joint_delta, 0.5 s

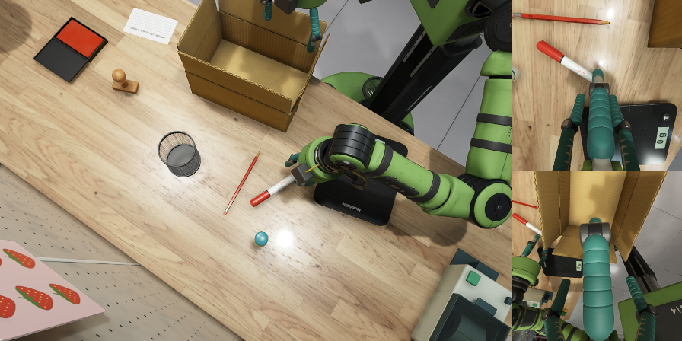R joints 116 6 -88 85 -64 96 -99, 409 53 280, 0 0 -100, 0 -100 0, 102. L joints 35 56 -28 116 68 -96 25, 461 270 69, 22 -16 -96, -27 -96 10, 43. Torso joints 782. Camera 633 440 897, -9 -23 -97, -95 32 1

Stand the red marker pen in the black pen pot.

L493500495496495503498500
